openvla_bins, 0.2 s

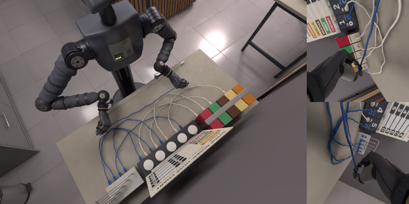R -331 184 980, -59 80 14, 77 61 -21, 3, tips 16 34 124, 16 59 126, 6 45 64, -10 43 57, -22 42 52. L 221 -127 1098, 88 0 48, -19 -92 33, 4, tips 15 -33 124, 16 -58 125, 7 -45 64, -10 -43 57, -22 -42 52. Base. Camera 1937, -2 -38 -92

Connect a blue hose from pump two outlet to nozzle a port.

140 134 114 115 113 108 0 128 129 128 128 126 128 128 128 128 128 128 128 128 128 128 127 152 107 129 143 151 0 129 125 127 128 132 126 128 127 127 128 128 128 128 128 128 128 128 128
